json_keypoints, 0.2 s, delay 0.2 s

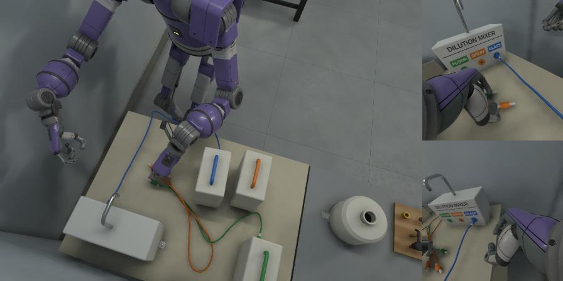R 625 -18 902, -21 69 -70, 98 17 -13, 12, tips 18 28 106, 18 66 107, 7 43 74, -10 40 66. L 512 216 831, 3 -32 -95, -100 -9 0, 12, tips 17 -28 106, 18 -66 107, 6 -44 74, -10 -40 66. Base. Camera 718 518 1840, -38 -17 -91, -51 86 5
{"right": {"points": [650.2, -100.3, 985.7, 609.2, -20.6, 904.2, 640.7, -15.1, 900.2], "thumb": [17.8, 27.6, 106.2], "index": [17.6, 66.3, 107.4], "middle": [6.6, 43.3, 74.0], "ring": [-9.8, 39.9, 66.1]}, "left": {"points": [508.2, 254.2, 944.2, 496.0, 214.4, 830.5, 527.9, 217.2, 830.6], "thumb": [17.5, -27.7, 106.4], "index": [17.6, -65.9, 107.5], "middle": [6.3, -43.5, 74.5], "ring": [-10.1, -40.2, 66.0]}, "base": [0.0, 0.0, 0.000]}

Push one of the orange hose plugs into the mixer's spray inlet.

{"right": {"points": [650.2, -100.2, 985.7, 609.0, -20.6, 904.2, 640.8, -15.0, 900.2], "thumb": [17.7, 27.5, 106.2], "index": [17.7, 65.7, 107.7], "middle": [6.6, 43.3, 74.1], "ring": [-9.8, 39.9, 66.2]}, "left": {"points": [508.5, 244.7, 924.5, 496.1, 204.9, 810.9, 528.4, 207.7, 811.0], "thumb": [17.8, -27.2, 106.4], "index": [17.4, -66.5, 107.6], "middle": [5.8, -43.6, 74.6], "ring": [-10.1, -40.2, 66.1]}, "base": [0.0, 0.1, 0.000]}
